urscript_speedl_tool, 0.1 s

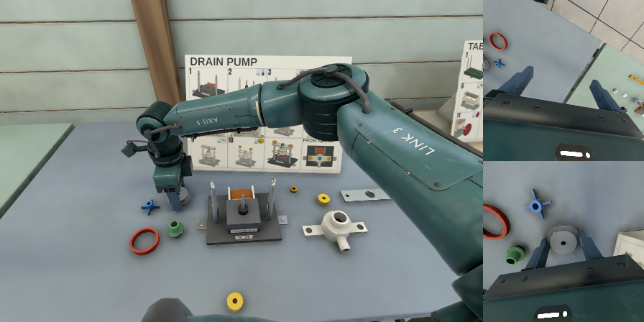R -154 447 375, 0 100 0, -7 0 100, 57. L -436 250 180, 0 100 0, -96 0 -27, 110. Base. Head -16 42. Camera 1264, 0 67 75, 100 0 0

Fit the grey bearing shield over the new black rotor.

speedl(in_tool([-0.026, -0.011, -0.186, 0.00, 0.00, 0.00]), a=5) # right
rq_move(147) # right
speedl(in_tool([0.000, 0.000, 0.000, 0.00, 0.00, 0.00]), a=5) # left
rq_move(0) # left
set_base([0.000, 0.000, 0.00])
set_head([0.00, 0.00])
